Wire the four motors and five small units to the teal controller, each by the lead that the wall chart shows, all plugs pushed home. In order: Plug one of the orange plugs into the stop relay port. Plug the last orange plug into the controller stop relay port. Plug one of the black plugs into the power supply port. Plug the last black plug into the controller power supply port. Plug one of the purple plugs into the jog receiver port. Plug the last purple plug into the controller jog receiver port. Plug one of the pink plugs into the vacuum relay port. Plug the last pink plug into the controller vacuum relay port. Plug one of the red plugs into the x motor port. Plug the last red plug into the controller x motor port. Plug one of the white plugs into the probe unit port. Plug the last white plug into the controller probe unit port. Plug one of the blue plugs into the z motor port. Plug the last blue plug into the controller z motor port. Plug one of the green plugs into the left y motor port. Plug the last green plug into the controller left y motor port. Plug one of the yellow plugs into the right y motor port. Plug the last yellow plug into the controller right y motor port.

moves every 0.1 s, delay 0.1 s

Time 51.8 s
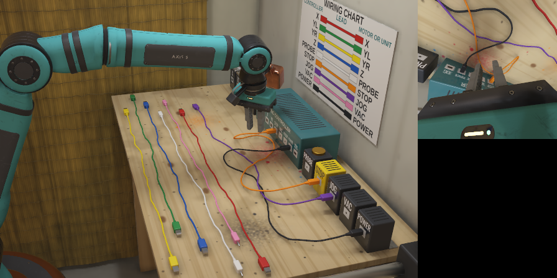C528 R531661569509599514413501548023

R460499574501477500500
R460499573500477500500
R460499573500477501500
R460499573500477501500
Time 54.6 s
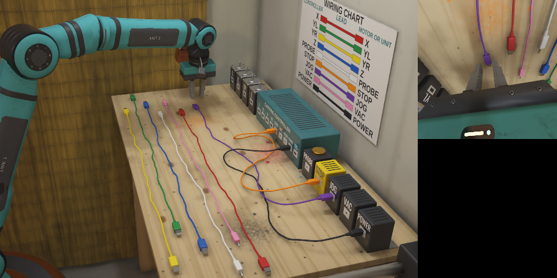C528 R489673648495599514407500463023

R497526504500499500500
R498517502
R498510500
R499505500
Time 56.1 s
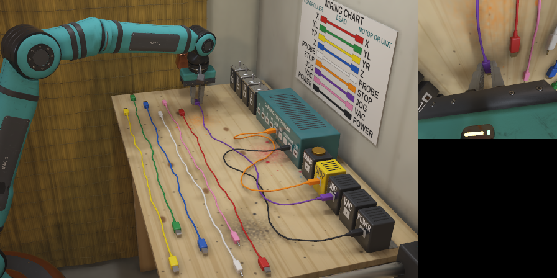C528 R490675646495599514404500471016

R535476437500531500500
R540487429500533499500
R542493426500534499500
R543496425499534499500
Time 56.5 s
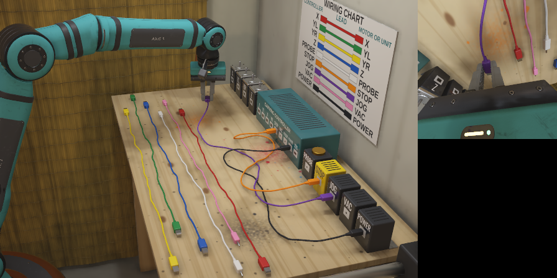C528 R500668629499599515400499501016

R543496425499535499500
R543496425499534499500
R543496425500534499500
R544496424500534500500
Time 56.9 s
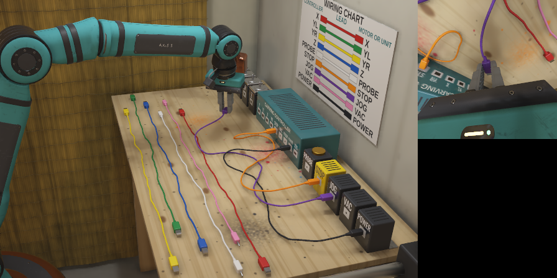C528 R515667604506599514408500540016

R544497424499535500500
R544497425499534500500
R543497426499534499500
R542499430499532499500
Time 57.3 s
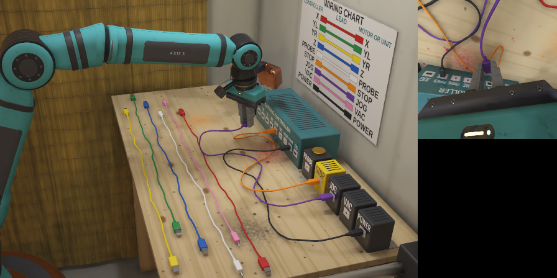C528 R531666576510599510435499576016

R540503437499530499500
R537511449499526500500
R534517462499521500500
R527522479499513500500
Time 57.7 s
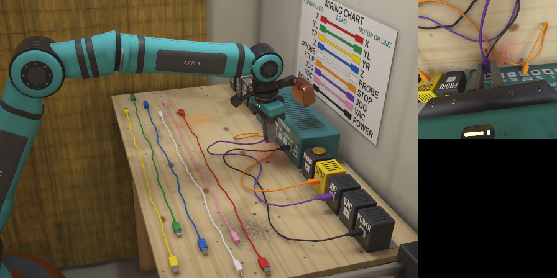C528 R545667556513599506465499594016

R520523491
R510516499499502499500
R504507500
hold
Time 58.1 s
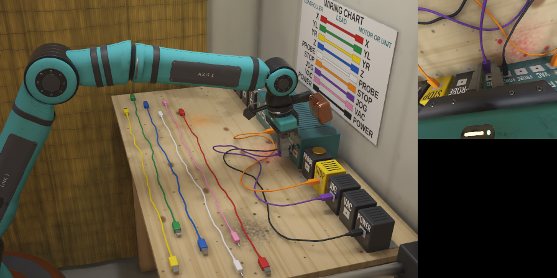C528 R552674552514599504473500596016

R499499500
hold
hold
hold
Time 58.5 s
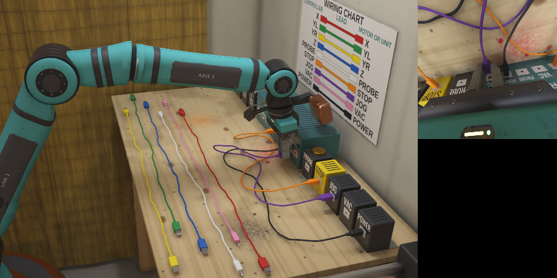C528 R552675552514599503473500596016

hold
R499499501
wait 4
R502498500
R505498501
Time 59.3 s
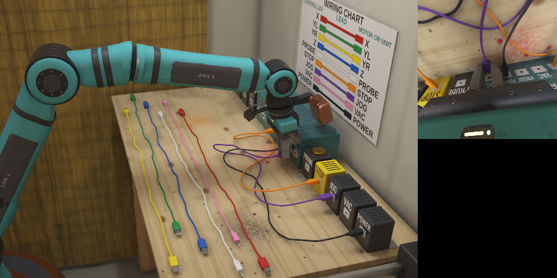C528 R552675552514599504473500596016

R508499502
R508499502
R508499502
R507498502
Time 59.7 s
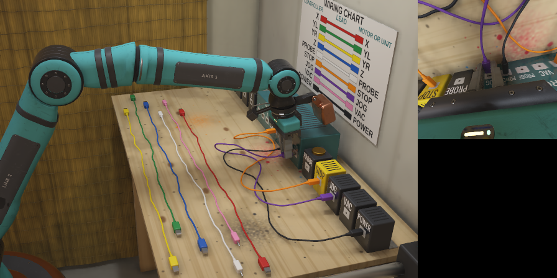C528 R554675553514599503473500596016

R508499503
R508499503
hold
hold
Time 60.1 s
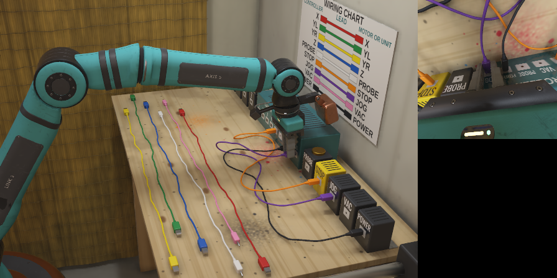C528 R556675553513599503473500596016

R500499500
R498499500
R497499499
hold
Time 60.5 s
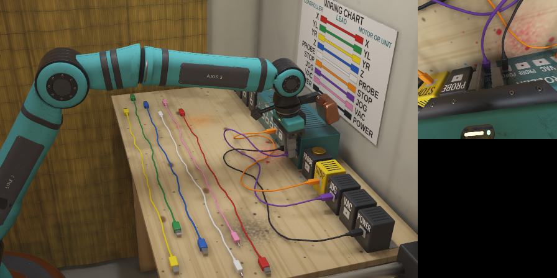C528 R556675554514599503473500596016

hold
hold
hold
hold
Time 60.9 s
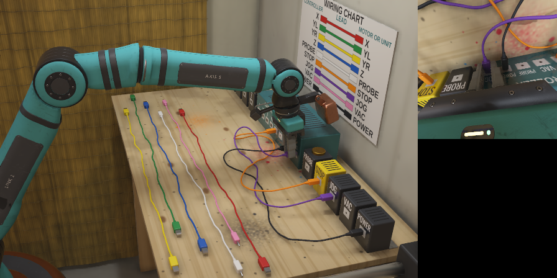C528 R556675554515599504473500596016

hold
hold
hold
hold
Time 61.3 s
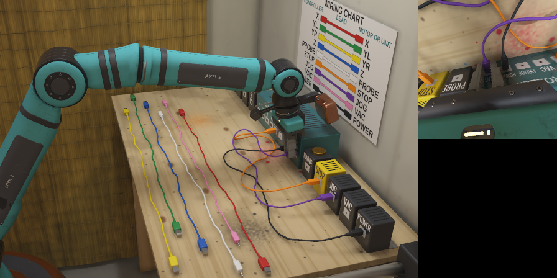C528 R556675554515599504473500596016

hold
R497499500500500501510
R497499500500500501507
R498498500
hold
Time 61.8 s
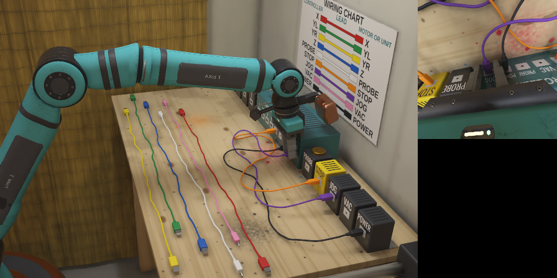C528 R556675554514599504473500596023

R499496499
R497487498500502500500
R494475495500505500500
R487466485500512500500
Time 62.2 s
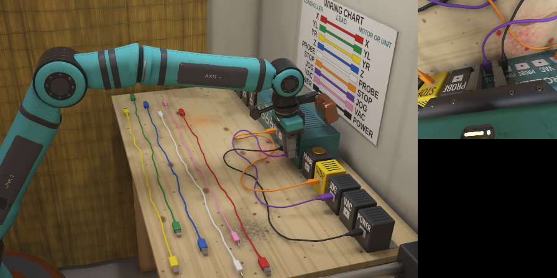C528 R556673553514599504474500597023

R480465472500520500500
R472472456500528499500
R468481445500533500497
R465490438500535500500
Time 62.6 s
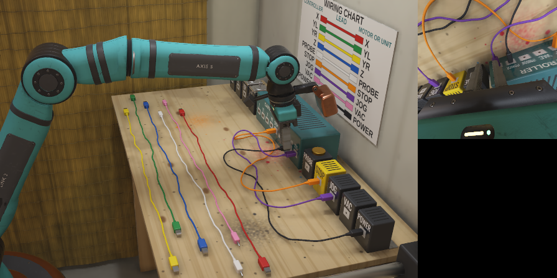C528 R550664546515599501493500600023

R464495435500535500500
R464499434500535500500
R464499434499535500500
R464499434499535500500
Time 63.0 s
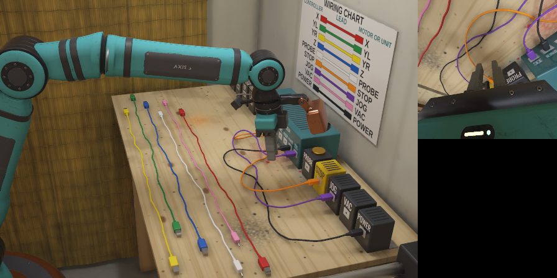C528 R539661525514599496533499594020

R464499435499535500500
R464499434499536501500
R464500435499535501500
R466503437499534501500
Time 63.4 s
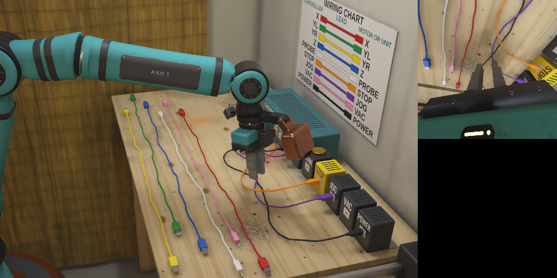C528 R527661502511599491569499573020

R468507442499532500500
R474513450499529500500
R481520461499524500500
R489524475499516501500
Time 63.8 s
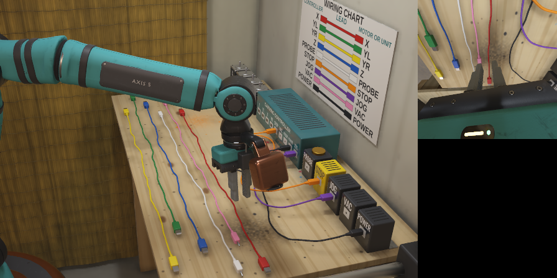C528 R515664480506599487593499538020

R495525486499509501500
R498517495
hold
hold
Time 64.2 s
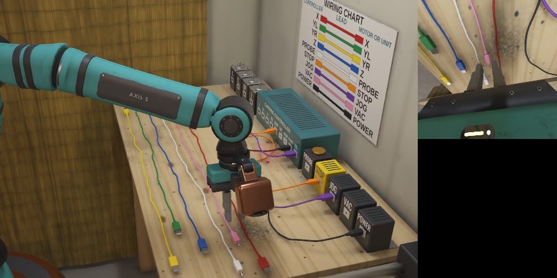C528 R514672475504599486596500527020

hold
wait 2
R499511498
R500522496500499500500
R500528495
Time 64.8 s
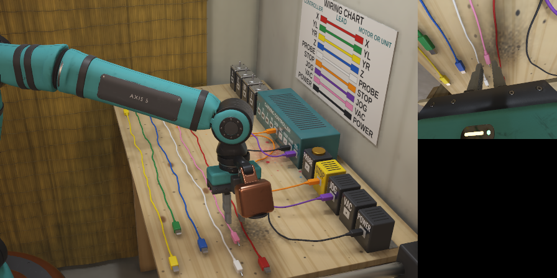C528 R514674475504599485596500527020

R501525496
R500517498
R499511499
R499505500
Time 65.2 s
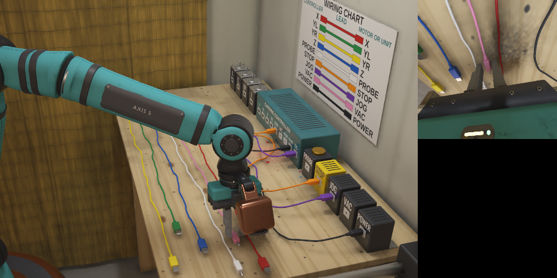C528 R514682474504599486596500528020

R499501500500500499480
hold
hold
hold
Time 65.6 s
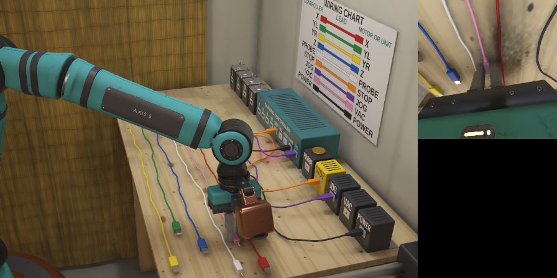C528 R514683473504599486596500528012

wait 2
R499486503500496500500
R501473505500490500500
R508462507500480500500
R518461508500472500500
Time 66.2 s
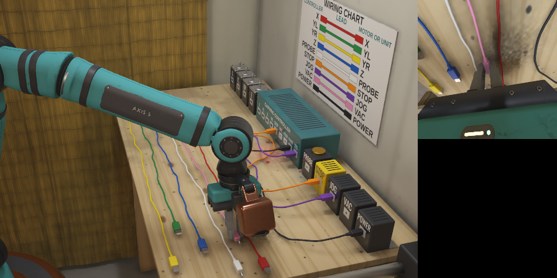C528 R514680474505599486595500532012

R531468508500466500500
R539476509500464500500
R545484508500464500500
R547489507500464499500
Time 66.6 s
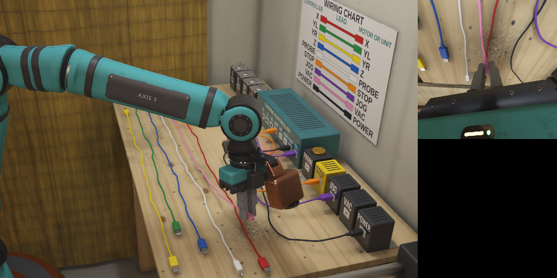C528 R523669476509599488577500563012

R549493507500464499500
R549495507501463499500
R549496507501463499500
R549497506500463500500
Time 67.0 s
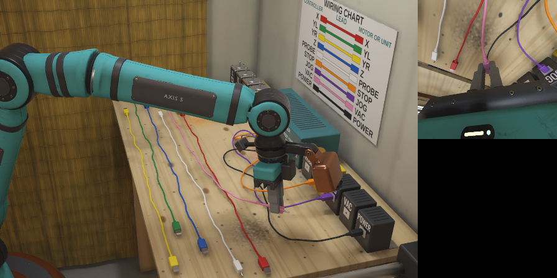C528 R542666479513599494539500592012

R548500506500464499500
R548503507500464499500
R545510508501466499500
R540516507500469500500
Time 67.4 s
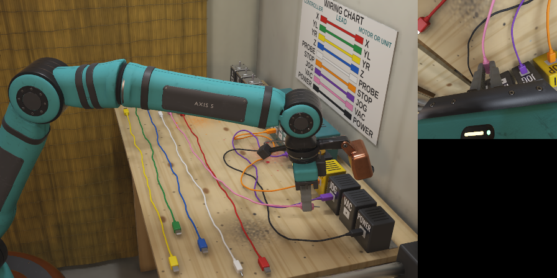C528 R556667480515599499502500600012

R531521506500479500500
R521521505500489500500
R511514504
hold
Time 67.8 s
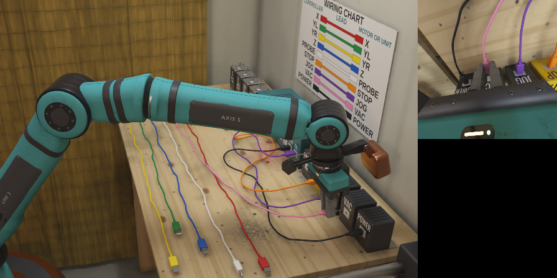C528 R569673482514599504474500596012

R500500501
hold
hold
R502498501
R505498502
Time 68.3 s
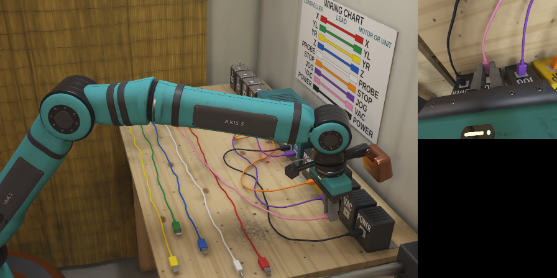C528 R570675483514599504473500596012

R507498503
R508499504
R510499504
R511499504
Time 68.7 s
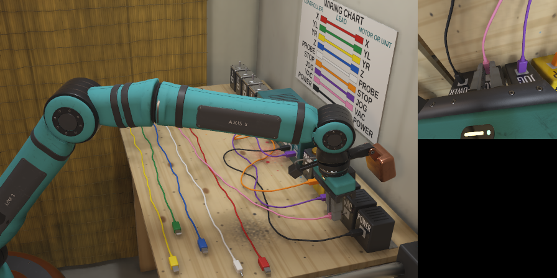C528 R572675483514599504473500596012

R512499504
R510499503
hold
hold
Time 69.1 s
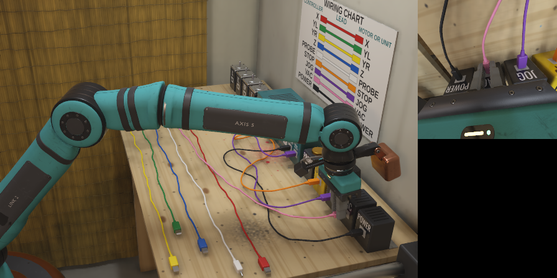C528 R575675485513599504473500596012

R500499500
R498499500
R497499500
hold
